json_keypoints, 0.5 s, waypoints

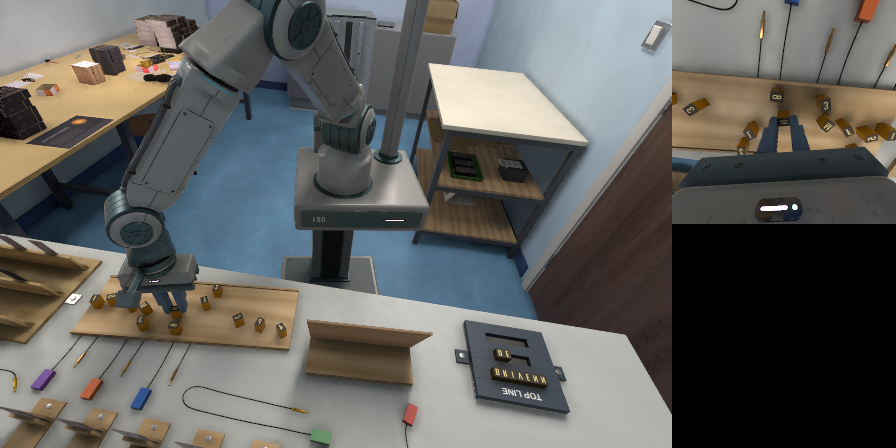R 425 -347 836, 0 -1 -100, 7 -100 1, 16. Base. Camera 793 -91 1381, -74 8 -66, 6 100 6
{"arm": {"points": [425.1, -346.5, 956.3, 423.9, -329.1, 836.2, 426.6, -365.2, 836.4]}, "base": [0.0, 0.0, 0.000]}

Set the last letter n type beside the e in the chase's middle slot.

{"arm": {"points": [423.5, -331.1, 990.9, 423.2, -320.5, 870.9, 423.6, -340.7, 870.9]}}
